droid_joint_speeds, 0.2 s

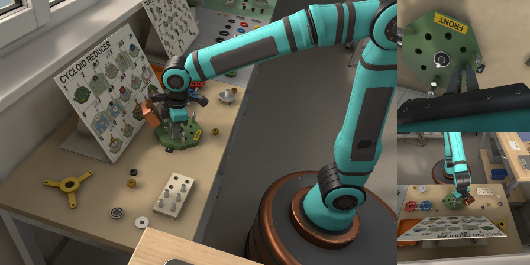R joints -7 5 114 0 60 -24, 656 70 771, 0 0 -100, -50 86 0, 11. Camera 461 851 1465, 11 -76 -64, -97 -23 10

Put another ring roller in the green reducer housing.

[0.00, 0.00, 0.00, 0.00, 0.01, 0.00, 0.79]
